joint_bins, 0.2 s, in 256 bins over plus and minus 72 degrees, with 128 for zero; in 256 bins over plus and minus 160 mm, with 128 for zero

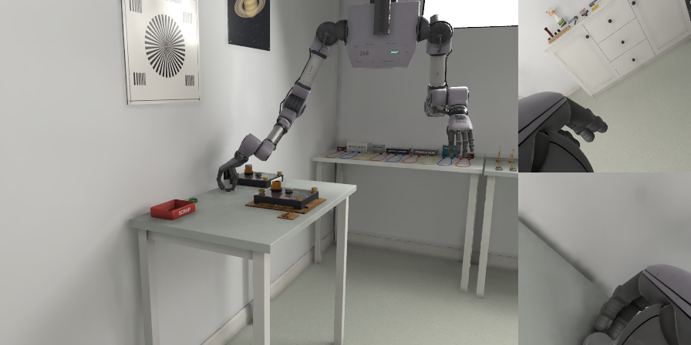R joints -6 26 59 -13 -58 105, 283 -613 20, -1 -1 -100, -10 -100 1, 35, tips 15 21 124, 23 72 125, 5 71 125, -11 40 66, -27 38 59. L joints -30 4 133 2 -66 3, 310 280 215, 0 0 -100, -100 0 0, 96, tips 15 12 123, 26 -105 124, 5 -107 125, -16 -106 122, -40 -102 103. Torso joints 677. Base. Camera 1988 88 434, -93 -30 -19, -31 95 0

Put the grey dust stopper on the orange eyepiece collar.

128 128 128 128 128 128 72 128 130 128 127 125 128 128 125 128 128 128 128 128 128 128 128 128 128 128 128 128 255 128 128 128 128 128 128 128 128 128 128 128 128 128 128 128 128 128 128 128
